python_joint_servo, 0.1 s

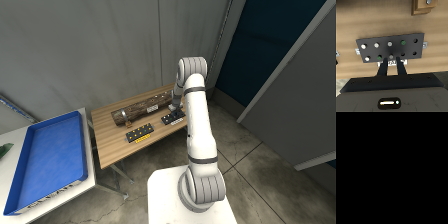R joints 2 47 101 0 32 -23, 609 -23 61, 1 0 -100, 36 -93 0, 23. Torso joints 503. Camera 1 138 793, 66 -11 -75, -16 -99 0
arm.servo_j([0.041, 0.822, 1.758, -0.004, 0.555, -0.407])
arm.gripper.move(0.023)
torso.move(0.503)

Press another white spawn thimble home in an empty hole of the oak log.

arm.servo_j([0.040, 0.835, 1.756, -0.006, 0.546, -0.404])
